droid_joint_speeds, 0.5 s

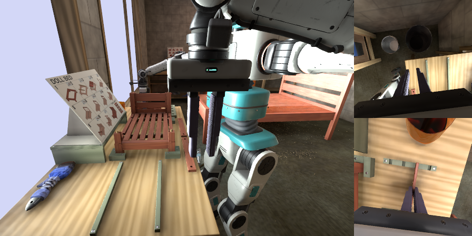R joints 70 83 -90 80 -89 70 11, 382 -586 41, 0 0 -100, -27 -96 0, 7. L joints 93 71 -77 104 -85 105 -70, 419 380 254, 0 0 -100, 97 -25 0, 24. Torso joints 396. Base. Camera 561 625 425, -32 -88 -36, -94 34 1

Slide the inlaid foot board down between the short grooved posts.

[0.15, 0.09, 0.15, 0.19, -0.05, 0.30, 0.11, 1.00, 0.00, 0.00, 0.00, 0.00, 0.00, 0.00, 0.00, 0.81, 0.000, 0.000, 0.000, 0.000]
